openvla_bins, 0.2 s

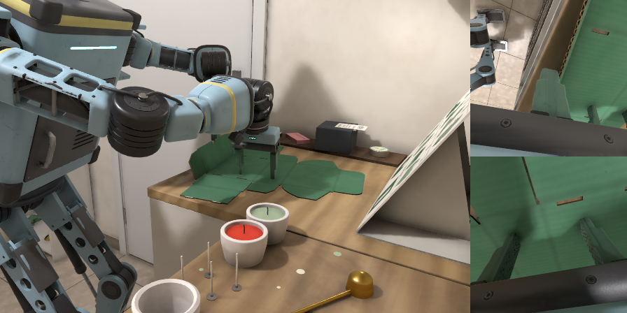R 57 38 942, 6 88 48, -93 -12 34, 76. L -58 -59 1071, 1 98 19, 93 6 -36, 0. Base. Camera 1185, 1 -95 -30

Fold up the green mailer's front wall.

128 128 128 128 128 128 176 149 132 121 120 126 142 0 128 128 128
